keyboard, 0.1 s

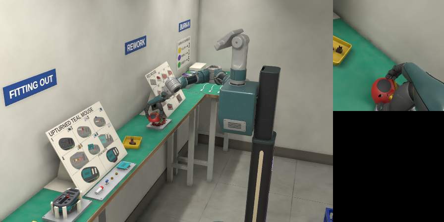R -58 784 2022, 0 100 0, -94 0 33, 58, tips 15 11 124, 24 83 126, 6 85 125, -10 42 56, -22 42 51. Base. Camera 1656, 0 35 94, 100 -1 0

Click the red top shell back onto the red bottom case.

> d4 f2 w20 x15
